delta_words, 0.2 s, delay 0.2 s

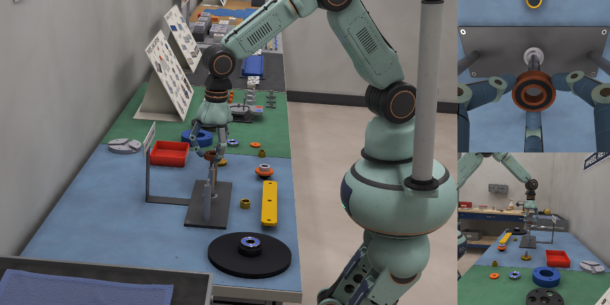R -6 636 1656, -1 100 0, -55 -1 -84, 42, tips 0 -29 146, 25 15 146, -25 14 146. Base. Camera 1648, 2 36 93, 100 -6 0

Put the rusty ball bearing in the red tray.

R left 14 up 24 away 34 close 15t500509497i486493495m513493494
